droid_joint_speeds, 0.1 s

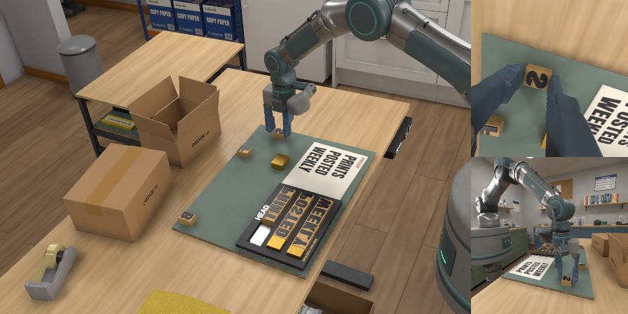R joints 37 66 65 0 48 -110, 587 -425 37, 0 0 -100, -95 31 0, 40. Torso joints 253. Base. Camera 362 856 982, 23 -75 -62, -97 -21 -10

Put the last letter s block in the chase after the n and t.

[0.01, 0.03, -0.01, 0.00, -0.02, -0.01, 0.56, 0.000, 0.000, 0.000, 0.00]
